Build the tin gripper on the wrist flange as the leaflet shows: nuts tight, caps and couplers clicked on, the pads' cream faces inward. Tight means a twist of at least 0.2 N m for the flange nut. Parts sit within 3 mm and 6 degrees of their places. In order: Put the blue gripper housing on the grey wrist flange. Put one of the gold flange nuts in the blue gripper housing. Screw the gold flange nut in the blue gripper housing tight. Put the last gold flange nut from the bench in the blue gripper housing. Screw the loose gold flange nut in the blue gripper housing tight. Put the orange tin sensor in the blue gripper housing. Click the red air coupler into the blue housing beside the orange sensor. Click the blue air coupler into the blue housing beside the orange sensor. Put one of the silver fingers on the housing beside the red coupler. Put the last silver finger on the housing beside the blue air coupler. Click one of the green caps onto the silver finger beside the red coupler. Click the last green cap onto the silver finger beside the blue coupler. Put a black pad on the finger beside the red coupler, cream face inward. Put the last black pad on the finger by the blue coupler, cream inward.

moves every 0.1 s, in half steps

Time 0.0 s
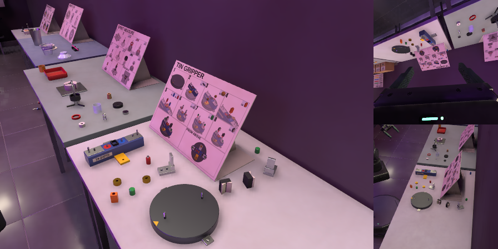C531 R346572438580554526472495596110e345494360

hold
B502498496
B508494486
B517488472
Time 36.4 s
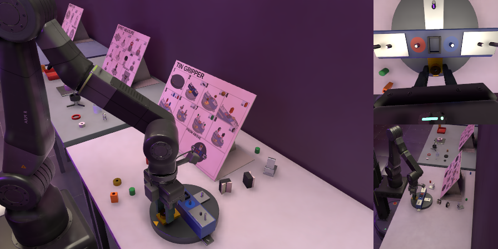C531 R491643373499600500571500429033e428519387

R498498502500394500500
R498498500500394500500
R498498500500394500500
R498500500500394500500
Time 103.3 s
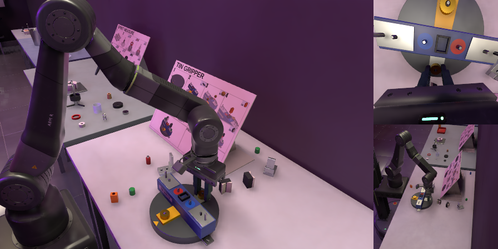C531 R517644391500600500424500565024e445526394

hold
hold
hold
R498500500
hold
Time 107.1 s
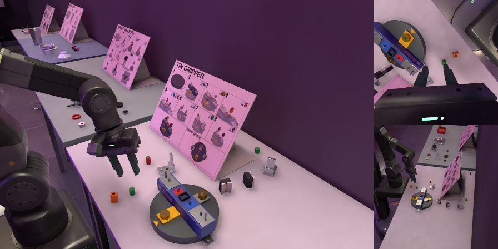C531 R465626394519598502402519507036e379517376

R465526502495484517496
R461530501496482522500
R459534500496480522500
R461540501497484518506
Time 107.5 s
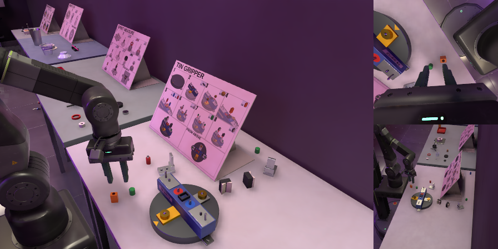C531 R457633394504600501400504493032e383516378

R465544502498490512500
R479540502499496506500
R492532500
R496518499
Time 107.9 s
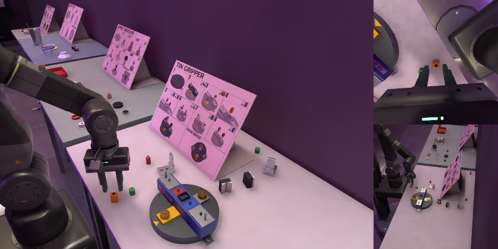C531 R453641394500600500401500490032e390516381

hold
hold
hold
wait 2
R500518502500498500500
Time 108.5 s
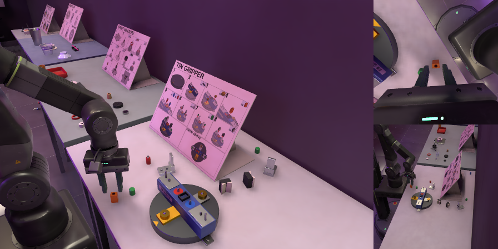C531 R453641394500600500401500490032e390516381

R500534502
R502536502
R502530502
R500518500
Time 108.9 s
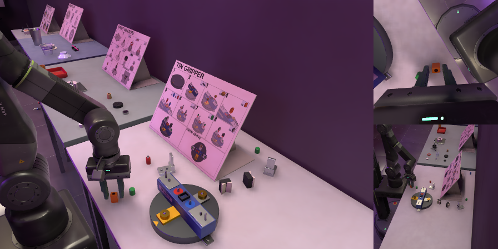C531 R453648394500600500401500489032e399515385

hold
hold
hold
R500500502500500500468
hold
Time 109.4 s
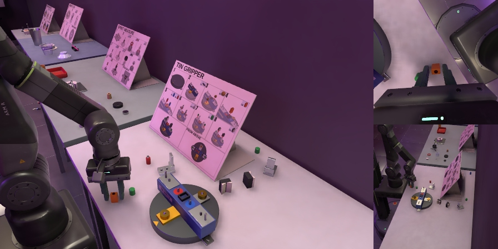C531 R453649394500600500401500489032e399515386

hold
hold
hold
hold
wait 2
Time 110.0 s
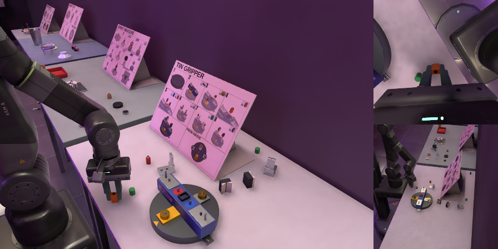C531 R453649394500600500401500489019e399515386

R502480498500498500500
R511460496500496500500
R534450492500490500500
R563452487500482500500
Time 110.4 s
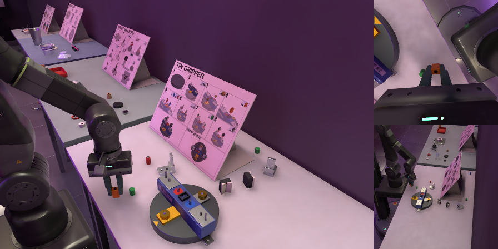C531 R456642393500600500401501485019e394515383

R583456483500476502500
R590460478498472500500
R593464479498472500500
R593466479500472500500
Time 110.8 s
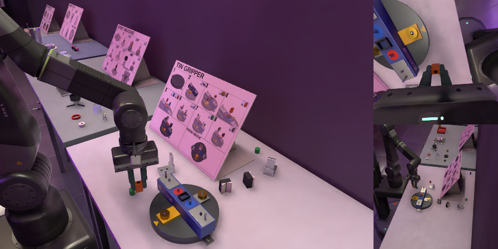C531 R475633389500600500406500466019e404515387

R593468479500470500500
R593470479498472498500
R589478480498476498500
R579488482500480500500
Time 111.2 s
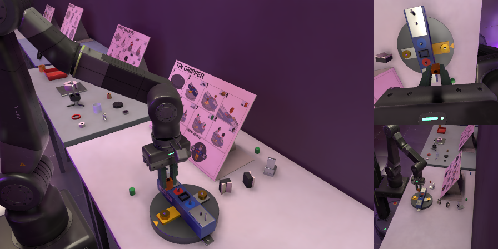C531 R496627384500600500415500447019e418517389

R555504488500486500500
R530516493
R511514498500498498500
hold
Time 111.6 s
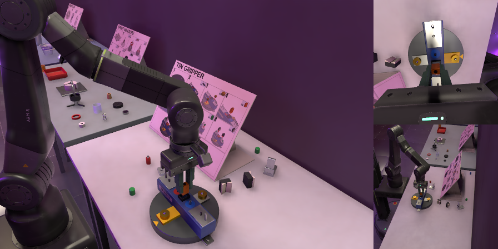C531 R504629382500600500419500442019e427519389

hold
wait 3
R498498502
hold
R496498501
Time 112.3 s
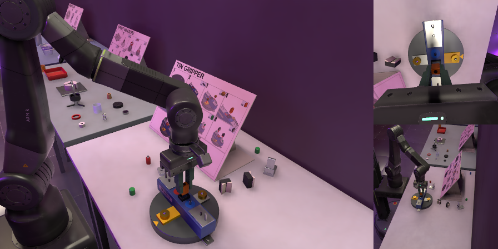C531 R504629383500600500419500442019e427519389

hold
hold
hold
R498508500
R498516500
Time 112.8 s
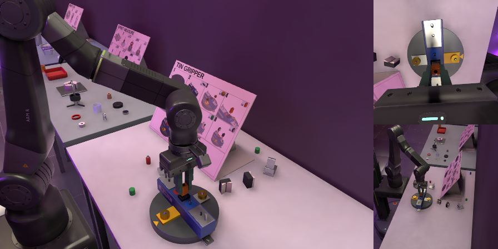C531 R503630382500600500419500442019e427519389

R498520500
R498518502498500500500
R498512502
hold
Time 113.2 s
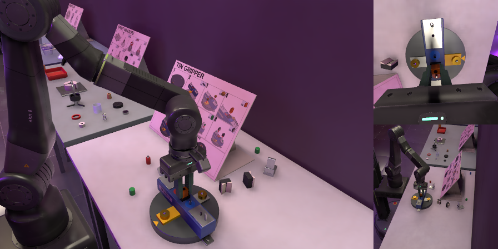C531 R504633383500600500419500442019e429519389

hold
R498500502500500500515
R498500502500500500507
hold
hold
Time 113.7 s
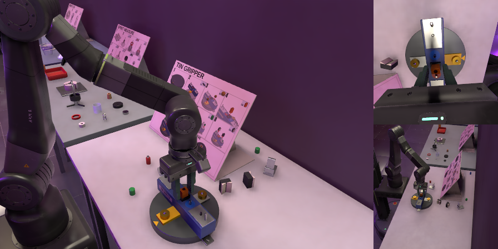C531 R503633383500600500419500442034e429519389

hold
hold
hold
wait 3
R498478500
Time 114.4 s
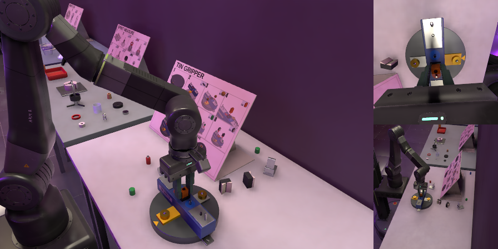C531 R503633383500600500419500442026e429519389

R498456502500498498500
R491448515500492490500
R482452533499482482500
R470468549500476478500
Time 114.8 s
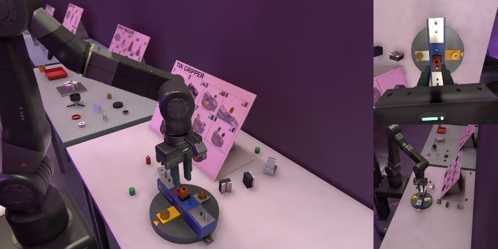C531 R502623386507600500423506436026e418517389

R464486560500474478500
R463498566498472479500
R461506568497470483500
R459510568499468486500
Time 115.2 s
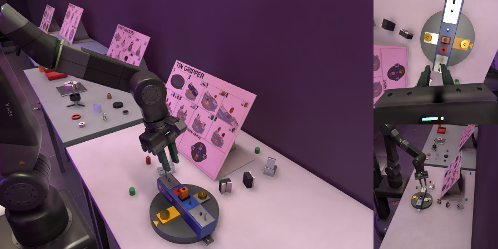C531 R494622400522597501440515421026e404515387

R459512568496466487500
R457514569496466489500
R457514569496466491500
R457514569494466489500
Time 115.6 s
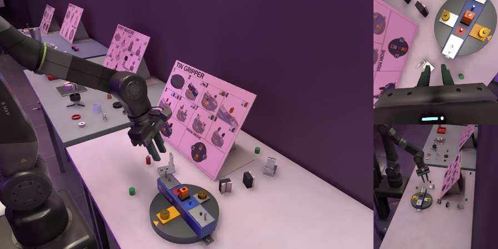C531 R485625415530595505464516408026e398515385

R456516571492466490500
R454520573491466496500
R454526571488468500500
R458538563485470503500
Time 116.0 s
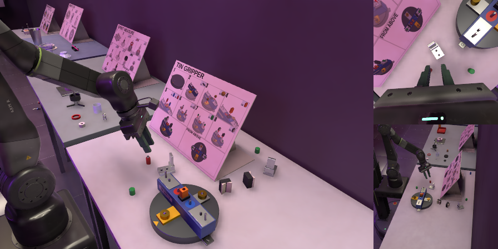C531 R475629430534594505488509401026e399515386

R463546554485474505500
R477546534489484506500
R489540514493490505500
R497524504
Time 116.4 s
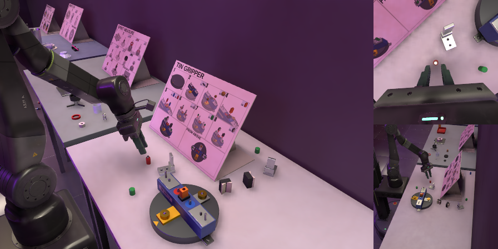C531 R469639438530595501502500400026e406516396

hold
hold
hold
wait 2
R500500498
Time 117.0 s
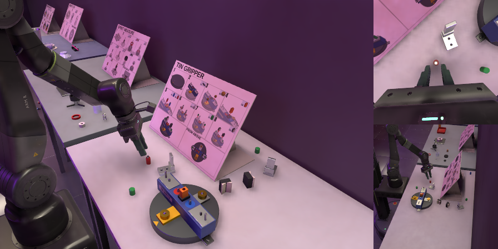C531 R469640438530596501503500400026e406516397

hold
R500502498
hold
hold
R500498500
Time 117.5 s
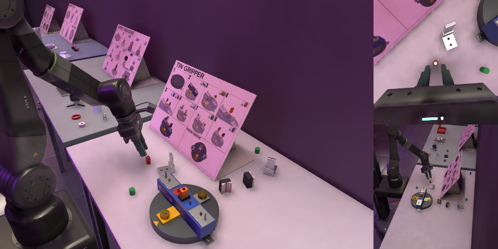C531 R469640438530596501503500400026e406516397

R504510501
R510530500
R514542501
R514542501
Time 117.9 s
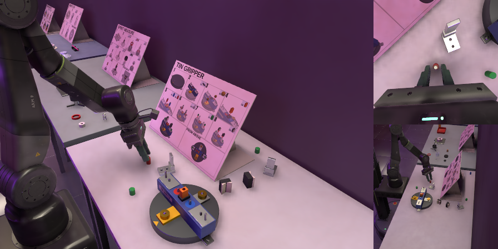C531 R472647438529596501503500400026e411517402

R508530500
R502514498
hold
hold
hold
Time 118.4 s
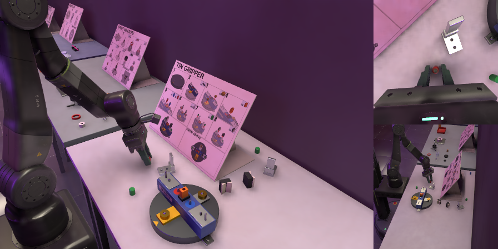C531 R472650438530596501503500400026e414518406

R500498500500500500474
hold
hold
hold
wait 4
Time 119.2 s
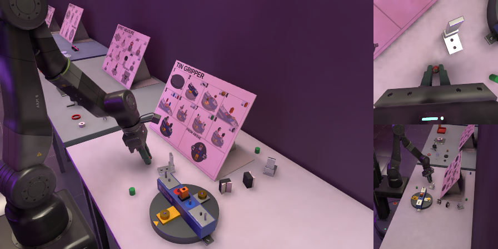C531 R472650438530596501503500400015e414518406

R500478498500502500500
R501454494500504500500
R510436479500512500500
R521426461500518502500
